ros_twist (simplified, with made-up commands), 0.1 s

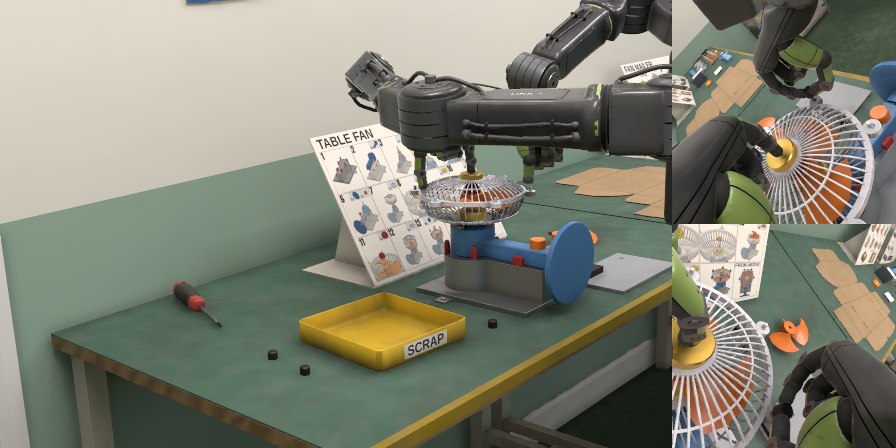R 421 -44 193, -1 -1 -100, 45 -89 1, 3, tips 19 34 106, 20 58 109, 6 45 63, -10 43 56, -22 42 51. L 530 49 216, -5 -14 -99, 37 92 -15, 55, tips 15 1 124, 15 -96 125, 6 -44 74, -10 -41 66, -21 -39 59. Base. Camera -454 1348 557, 67 -70 -25, -73 -68 -5

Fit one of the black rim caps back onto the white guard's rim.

right_twist: {linear: {x: -0.005, y: 0.003, z: 0.002}, angular: {x: 0.00, y: 0.00, z: 0.00}}
right_gripper: {position: 0.000}
right_thumb: {thumb_x: 0.000, thumb_y: 0.000, thumb_z: 0.000}
right_index: {index_x: 0.000, index_y: 0.000, index_z: 0.000}
right_middle: {middle_x: 0.000, middle_y: 0.000, middle_z: 0.000}
right_ring: {ring_x: 0.000, ring_y: 0.000, ring_z: 0.000}
right_little: {little_x: 0.000, little_y: 0.000, little_z: 0.000}
left_twist: {linear: {x: 0.007, y: 0.013, z: -0.028}, angular: {x: 0.00, y: 0.00, z: 0.00}}
left_gripper: {position: 0.055}
left_thumb: {thumb_x: 0.000, thumb_y: 0.000, thumb_z: 0.000}
left_index: {index_x: 0.000, index_y: 0.000, index_z: 0.000}
left_middle: {middle_x: 0.000, middle_y: 0.000, middle_z: 0.000}
left_ring: {ring_x: 0.000, ring_y: 0.000, ring_z: 0.000}
left_little: {little_x: 0.000, little_y: 0.000, little_z: 0.000}
cmd_vel: {linear: {x: 0.000, y: 0.000}, angular: {z: 0.00}}
